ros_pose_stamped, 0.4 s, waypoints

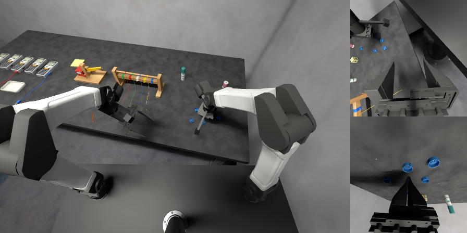R 418 -152 38, 40 -18 -90, 49 87 5, 0. L 291 119 160, -9 -65 -76, -85 44 -28, 75. Camera 22 1 691, 52 1 -85, 1 -100 0
right_pose: {position: {x: 0.4177, y: -0.1523, z: 0.0378}, orientation: {x: 0.255, y: 0.940, z: -0.035, w: 0.224}}
right_gripper: {position: 0.0003}
left_pose: {position: {x: 0.2907, y: 0.1190, z: 0.1597}, orientation: {x: 0.449, y: -0.822, z: 0.281, w: 0.207}}
left_gripper: {position: 0.0750}

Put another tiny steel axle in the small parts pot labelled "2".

right_pose: {position: {x: 0.4090, y: -0.1534, z: 0.0347}, orientation: {x: 0.148, y: 0.943, z: -0.041, w: 0.295}}
right_gripper: {position: 0.0000}
left_pose: {position: {x: 0.2907, y: 0.1189, z: 0.1597}, orientation: {x: 0.449, y: -0.822, z: 0.281, w: 0.207}}
